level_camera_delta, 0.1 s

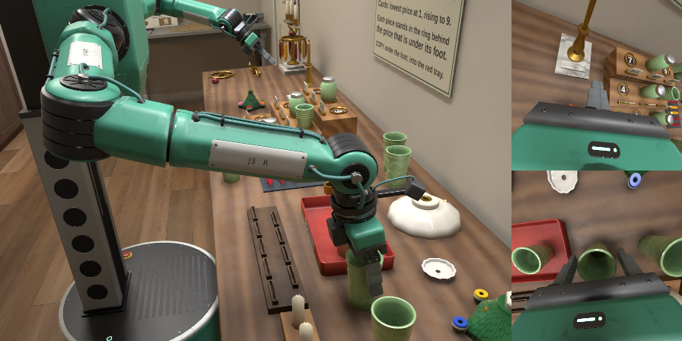R 151 484 560, 18 98 3, 13 0 -99, 77. L 37 369 1600, 69 70 -16, 5 -27 -96, 0. Base. Camera 1313, -3 46 89, 100 6 0

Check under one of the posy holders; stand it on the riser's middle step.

R500500500500500500469 L500500500500500500501 B500500500
